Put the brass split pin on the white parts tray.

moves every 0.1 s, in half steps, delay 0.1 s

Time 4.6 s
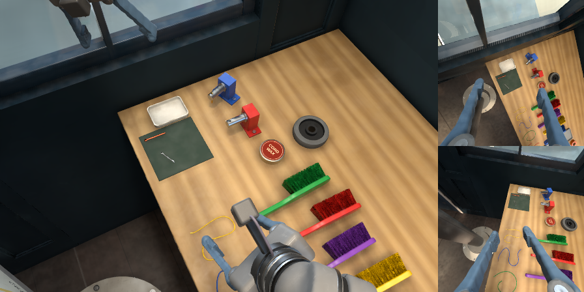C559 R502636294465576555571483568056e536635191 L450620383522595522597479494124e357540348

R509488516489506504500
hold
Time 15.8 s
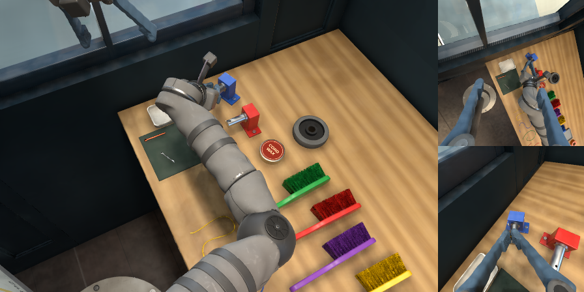C559 R496688409528568567592501462001e519644292 L450620383522595522597479494124e357540348

R503484501 L500500500
R503476501
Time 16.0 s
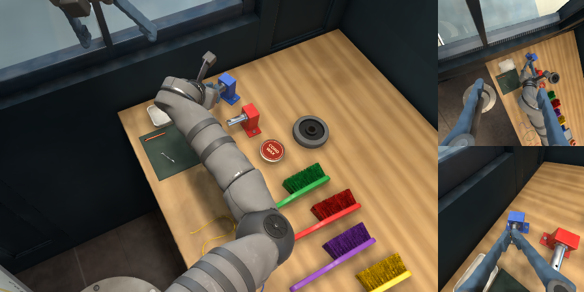C559 R496688409529568567592500461001e519643292 L450620383522595522597479494124e357540348

R502468499
R502464499
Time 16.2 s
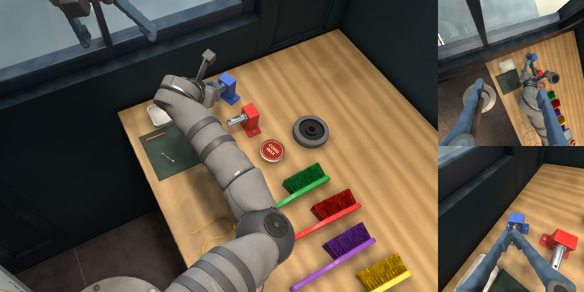C559 R496686409528568567592500461001e519643293 L450620383522595522598479494124e357540348

R502462499 Le505496494
R498462501
